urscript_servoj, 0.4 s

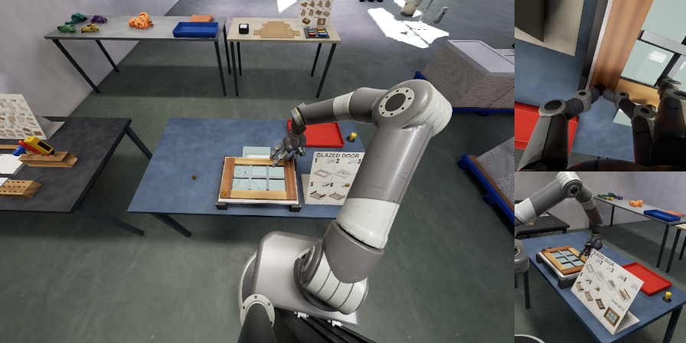R joints 20 48 41 100 -55 56 -88, 613 103 931, 0 0 -100, -40 92 0, 4, tips 0 -14 172, 30 103 173, 0 14 175, -30 99 175. Torso joints 825. Base. Head 11 57. Camera 8 171 1681, 53 10 -84, 19 -98 0
servoj([0.3468, 0.8344, 0.7115, 1.7476, -0.9686, 0.9697, -1.5355])
rq_move(248)
set_thumb([0.000, -0.014, 0.172])
set_index([0.030, 0.103, 0.173])
set_middle([0.000, 0.014, 0.175])
set_ring([-0.030, 0.099, 0.175])
set_torso([0.825])
set_base([0.000, 0.000, 0.0000])
set_head([0.1944, 0.9955])

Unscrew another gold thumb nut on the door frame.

servoj([0.3490, 0.8321, 0.7120, 1.7494, -0.9673, 0.9687, -1.5379])
rq_move(255)
set_thumb([0.000, -0.008, 0.171])
set_index([0.030, 0.102, 0.174])
set_middle([0.000, -0.002, 0.168])
set_ring([-0.030, 0.095, 0.176])
set_base([0.000, 0.000, -0.0013])
set_head([0.1933, 0.9960])
